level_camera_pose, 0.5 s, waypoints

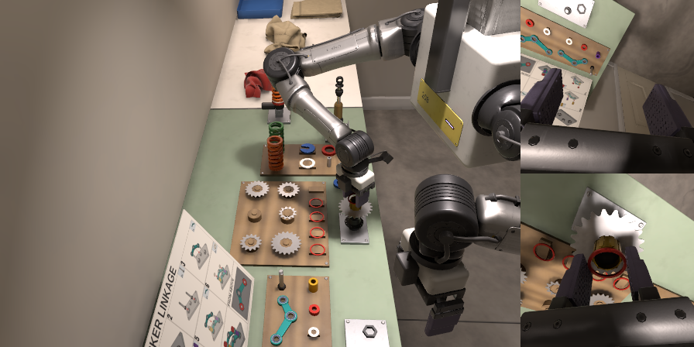R 207 912 972, 9 99 5, 57 -1 -82, 41. L 203 607 424, 0 100 0, 19 0 -98, 94. Base. Camera 1040, -4 64 77, 100 6 0
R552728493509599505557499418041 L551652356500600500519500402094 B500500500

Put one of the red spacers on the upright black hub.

R552729493509599506557500418030
